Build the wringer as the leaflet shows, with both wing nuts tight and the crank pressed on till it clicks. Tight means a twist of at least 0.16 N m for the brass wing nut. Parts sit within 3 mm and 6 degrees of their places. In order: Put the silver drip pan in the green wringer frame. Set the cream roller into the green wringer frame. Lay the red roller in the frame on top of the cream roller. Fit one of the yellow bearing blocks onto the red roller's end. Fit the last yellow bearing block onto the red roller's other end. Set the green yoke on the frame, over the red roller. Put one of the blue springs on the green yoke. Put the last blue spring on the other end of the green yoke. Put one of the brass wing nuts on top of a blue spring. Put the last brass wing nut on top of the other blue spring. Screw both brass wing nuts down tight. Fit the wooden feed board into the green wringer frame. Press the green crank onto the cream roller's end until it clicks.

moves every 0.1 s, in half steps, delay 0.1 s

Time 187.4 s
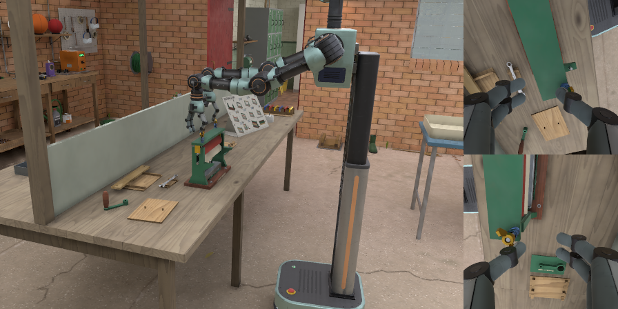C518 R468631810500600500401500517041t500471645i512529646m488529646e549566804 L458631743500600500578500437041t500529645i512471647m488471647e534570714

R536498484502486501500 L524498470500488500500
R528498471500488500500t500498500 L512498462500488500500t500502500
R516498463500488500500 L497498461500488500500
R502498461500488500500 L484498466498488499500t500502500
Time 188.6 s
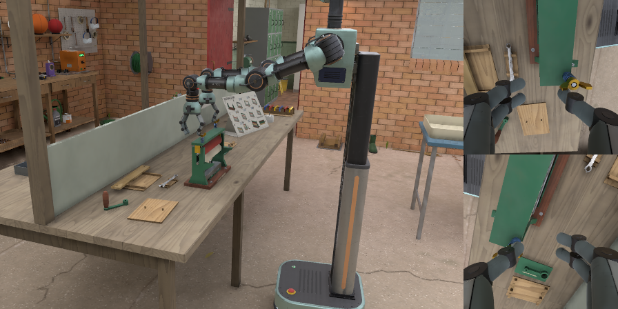C518 R467631802501600501401501487043t500469645i512529646m488529646e546560800 L453631737501600499593499462043t500532645i512471647m488471647e528561711

R523498526500488500500 L534498517500488500500
R534498519500488500500 L539496504499488502500
R540498506500488500500t500500501 L539498489500488500500
R542498494500488500500t500499501 L534498477500488500500t500502501
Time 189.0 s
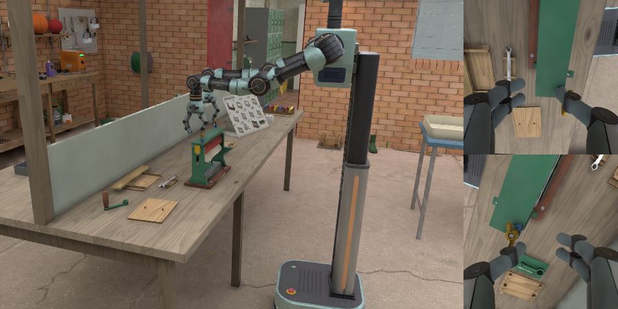C518 R469631808500600500402500478040t500472645i512529646m488529646e549567802 L458631741500600500596500471039t500528645i512471647m488471647e533570713

R534498479500488500500t500498501 L521498467500488500500
R527498468500488500500 L508500461500488500500t500503500
R513498464500488500500t500498500 L493500462500488500500
R499498462500488500500t500498500 L482498465500488500500t500502500
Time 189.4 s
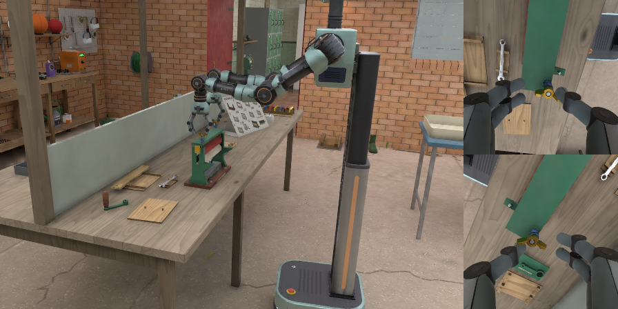C518 R476631805500600500405500469041t500471646i512529646m488529646e556577799 L462631735500600500598500480041t500529646i512471647m488471647e538578710

R485498466500488500500 L474498477500488500500
R478498476500488500500 L469498490500488500500
R472498489500488500500t500501499 L471498506500488500500
R472498502500488500500t500502499 L476496518499488502500t500498499
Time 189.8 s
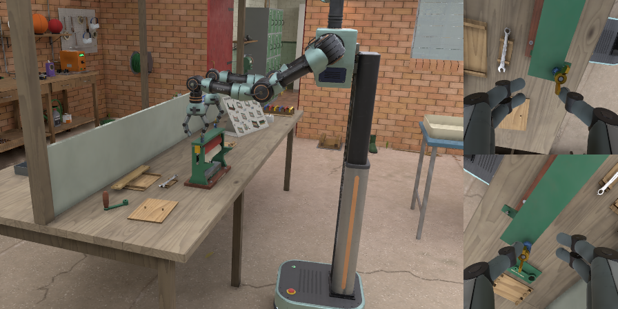C518 R473631798500600500408500460044t500468646i512529646m488529646e553574796 L457631730501600500599499489044t500532646i512471647m488471647e533573707

R478496516500488500500t500503499 L487496527499488502500
R488496526499488502500 L501496532500488500500t500497499
R501496532499488502500 L516496530500488500500
R513498531500488500500 L528496523500488500500t500499500
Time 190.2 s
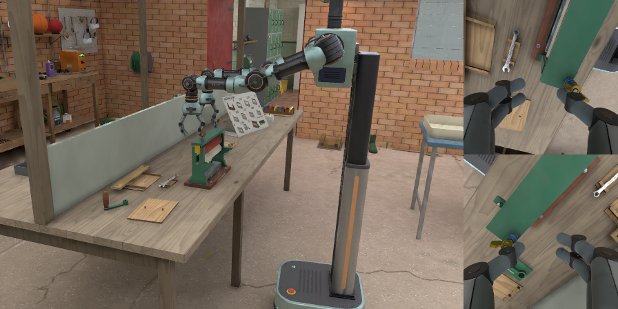C518 R467631800500600500412500452042t500470645i512529646m488529646e547563799 L452631735501600500600499498042t500530645i512471647m488471647e528562709

R526498525500486500500 L538498512500488500500
R536498518500486500500 L540498500499488502500
R541498504500488500500 L536498484500488500500t500502501
R541498490500488500500 L532498472500488500500
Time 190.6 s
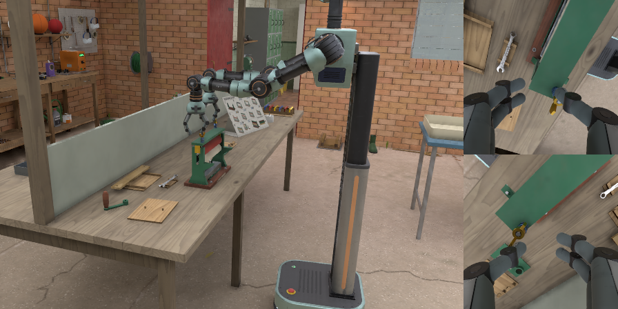C518 R471631806500600500418500443040t500472645i512529646m488529646e551571801 L458631738500600500600500507040t500528645i512471647m488471647e534572711

R532498477500488500500t500498500 L518498464500488500500t500502501
R523498467500488500500 L506500460500488500500t500502500
R508498461500488500500 L490500463500488500500
R497500461500488500500 L480500469500488500500
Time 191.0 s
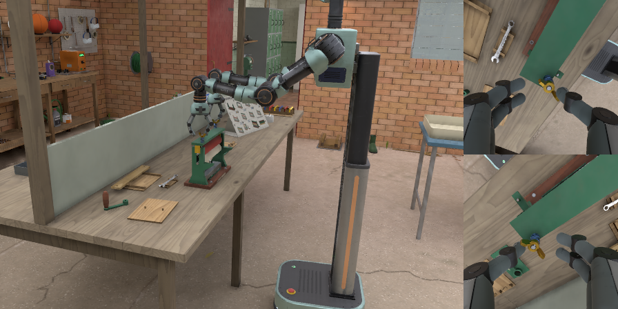C518 R477631803500600500422500437041t500470645i512529646m488529646e557579797 L462631733500600500599500516042t500530646i512471647m488471647e538579708

R484498470500488500500 L472498481500488500500
R477498480500488500500t500501500 L470496497500488500500
R473498494500488500500 L472496510500488500500t500498500
R472498508500488500500 L479498521500488500500t500497500
